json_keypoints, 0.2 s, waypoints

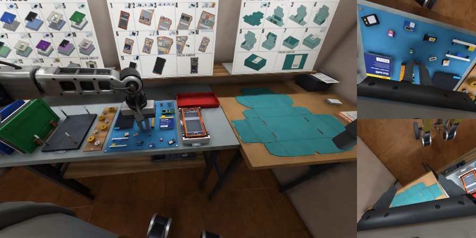R 295 -260 247, 0 0 -100, 0 100 0, 110. L 412 244 18, 0 0 -100, -34 94 0, 15. Base. Head 15 45. Camera 119 21 408, 68 18 -71, 26 -97 0
{"right": {"points": [295.1, -260.0, 366.5, 295.0, -324.9, 246.5, 295.1, -194.9, 246.5]}, "left": {"points": [411.4, 244.5, 137.9, 405.5, 261.1, 17.8, 417.7, 227.8, 17.9]}, "base": [0.0, 0.0, 0.000], "head": [0.261, 0.786]}

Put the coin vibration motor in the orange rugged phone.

{"right": {"points": [295.3, -259.9, 366.4, 295.2, -324.8, 246.4, 295.3, -194.8, 246.4]}, "left": {"points": [411.3, 244.3, 134.9, 405.6, 261.0, 14.9, 417.8, 227.7, 15.0]}}
